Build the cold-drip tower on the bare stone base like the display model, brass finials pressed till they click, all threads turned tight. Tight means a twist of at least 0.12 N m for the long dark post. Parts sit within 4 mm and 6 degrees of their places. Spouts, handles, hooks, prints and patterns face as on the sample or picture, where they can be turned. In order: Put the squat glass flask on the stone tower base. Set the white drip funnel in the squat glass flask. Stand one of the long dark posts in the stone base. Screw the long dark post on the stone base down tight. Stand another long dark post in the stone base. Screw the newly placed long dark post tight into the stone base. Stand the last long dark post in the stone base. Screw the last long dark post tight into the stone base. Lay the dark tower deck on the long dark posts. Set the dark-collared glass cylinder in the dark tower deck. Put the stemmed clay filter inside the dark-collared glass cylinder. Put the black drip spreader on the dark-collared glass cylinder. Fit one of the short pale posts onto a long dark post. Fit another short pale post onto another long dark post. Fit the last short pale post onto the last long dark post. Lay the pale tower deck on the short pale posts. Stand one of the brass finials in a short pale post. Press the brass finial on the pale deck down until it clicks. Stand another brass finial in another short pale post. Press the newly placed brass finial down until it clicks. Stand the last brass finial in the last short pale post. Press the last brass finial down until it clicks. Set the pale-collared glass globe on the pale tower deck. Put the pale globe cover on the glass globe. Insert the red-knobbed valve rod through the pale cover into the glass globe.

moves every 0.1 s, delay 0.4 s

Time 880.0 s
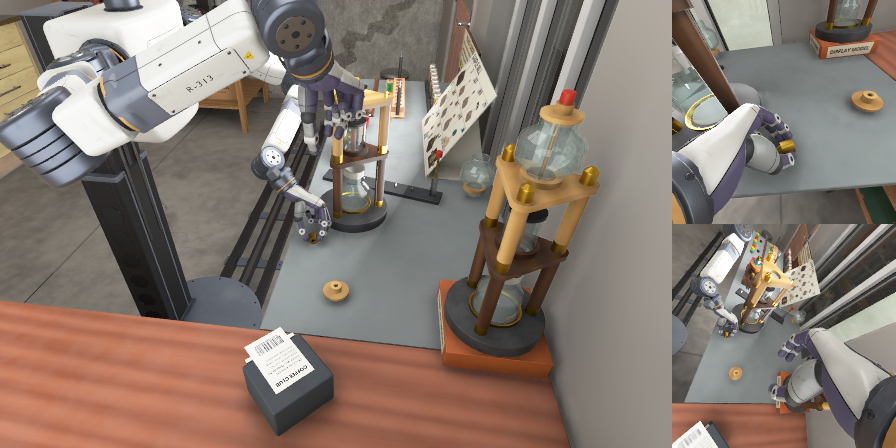C537 R499571399500600500547500588045t515516624i524577626m506577625r490540566l479539559e417557369 L488673463505586450400500490020t515471625i524437626m506436626r490460566l478461560e477604561

Lm499511495r500500497l501500497
L500498500i498511496m499512495r500500497l501499497
L500493500t502480493
L497485497t502483494i498509497m500510496r500500497l500500498
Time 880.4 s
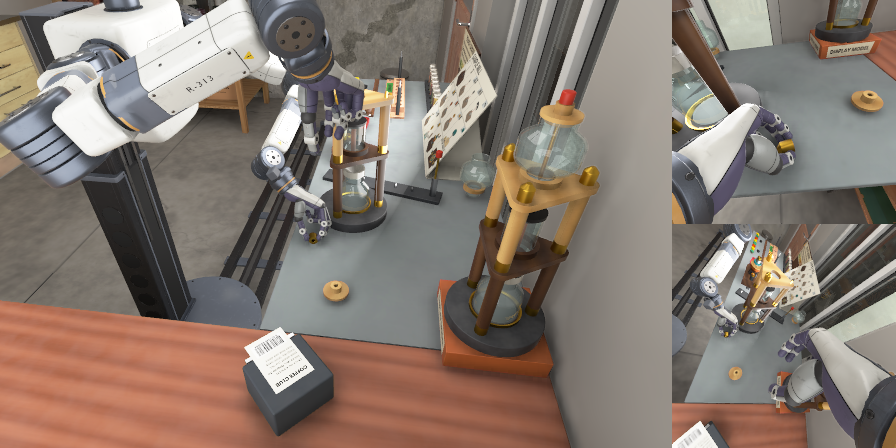C537 R499571399500600500547500588045t515516624i524577626m506577625r490540566l479539559e417557369 L488673464505586450400500490017t515468624i524437625m507435625r490460564l479461557e477604561

R500500500 L491479491501501500500t502486496i499507498m500508497r500499497l500500498
L485471485505503500500l500500498
L484463481512505501500t502483495i499508498m499509497r500499498l500499498
L487456480516507501500t502481493i499509497m499510496r500499498e511465465
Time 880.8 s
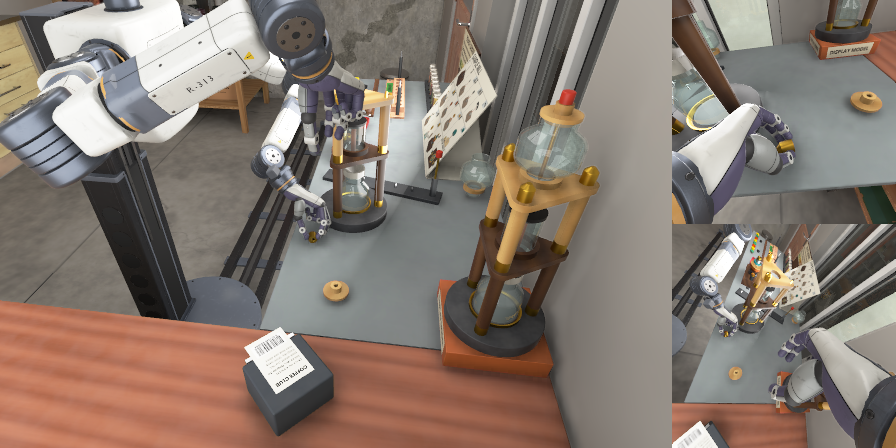C537 R499572399500600500547500588045t515516624i524577626m506577625r490540566l479539559e417557369 L487670463505586450400500490016t515468624i523438625m506436625r490460560l479460555e478603561

L491451481518508500500t502478492i499510497m499510496l500499499e511456464
L496448484518509500500r499499499l500499499e508455468
L500445487518509500500r499499499e505455473
L504445490517509499500l500499499e501464476
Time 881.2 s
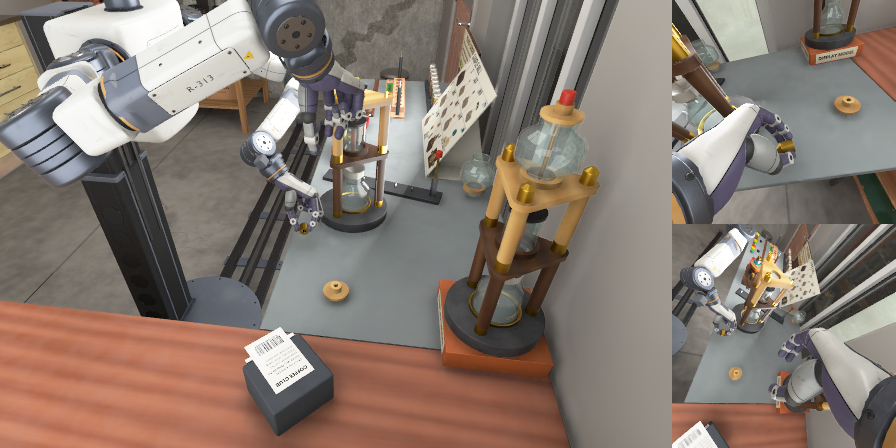C537 R499572399500600500547500588045t515516624i524577626m506577625r490540566l479539559e417557369 L481654456501593464400500498016t515468624i524438625m506437625r490459557l479460552e481595552

L506445492517509498500e499471480
L510445496517508498500
Re501500500 L513446499517508498500e497459485
L517446502518508497500e496451489
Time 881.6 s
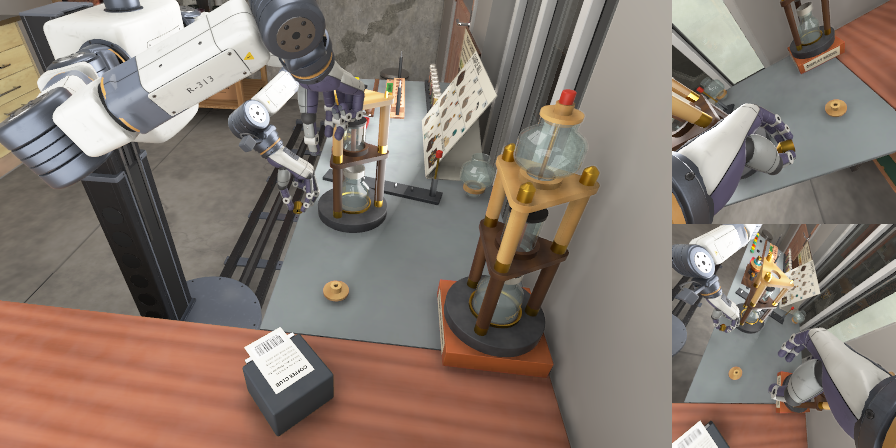C537 R499572399500600500547500588045t515516624i524577626m506577625r490540566l479539559e417557370 L481636453499599485400500509016t515468624i524439625m506437625r490458556l478459551e483577540

L519449505517509496500e494453491
L521450509517509496500
L523453512517508495500
L526456516517508495500
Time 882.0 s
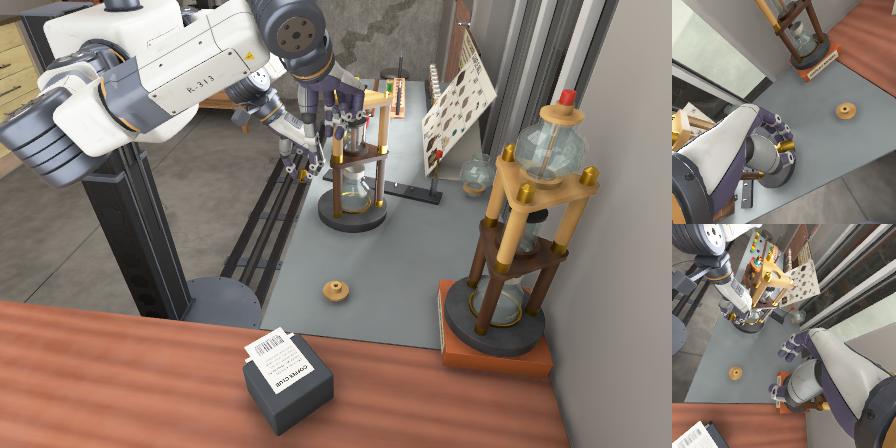C537 R499572399500600500547500588045t515516624i524577626m506577625r490540566l479539559e417557370 L486614453502600509402500520016t515468624i524439625m506437625r490458556l478458551e482562534

L529459519517509494500
L531463522516509494500
L532466525516508493500
L533472529516508493500e496477517
